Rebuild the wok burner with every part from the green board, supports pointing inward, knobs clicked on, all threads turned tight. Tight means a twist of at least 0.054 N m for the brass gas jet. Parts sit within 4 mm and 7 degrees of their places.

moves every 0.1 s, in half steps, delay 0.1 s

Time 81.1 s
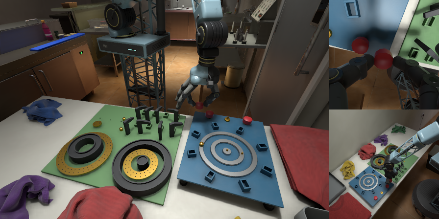C537 R541600396497600501400496507030t500471676i530594676m500525678r470595676e518450472

R598512475500510500500
R585514476500510500500
R566514481499508497500e535544499
R549512485499506497500e527536498
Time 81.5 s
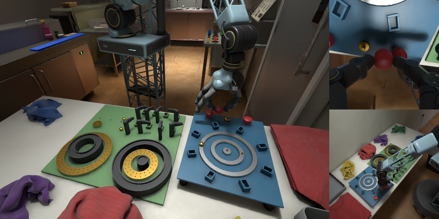C537 R561603391496600501401496515030t500471676i530594676m500525678r470595676e527461471

R532510489499504497500e516524498
R517508494e506514496
R507504499498502499500e501504498
hold
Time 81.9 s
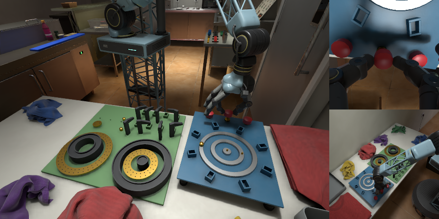C537 R567605389497600501401497517030t500471676i530594676m500525678r470595676e529465471

hold
hold
R498500499
hold
R497504501
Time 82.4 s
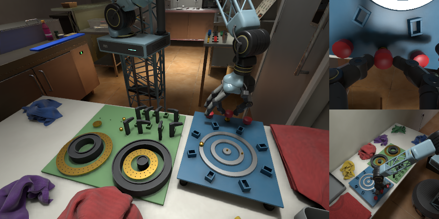C537 R567605389497600501402497518030t500471676i530594676m500525678r470595676e529465471

R499508502
R499510502
R500510500
R500510500
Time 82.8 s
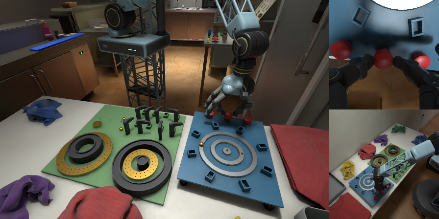C537 R567607389497600501402497518030t500471676i530594676m500525678r470595676e530466470

R500512500
R500510500
R497510501
R497506501
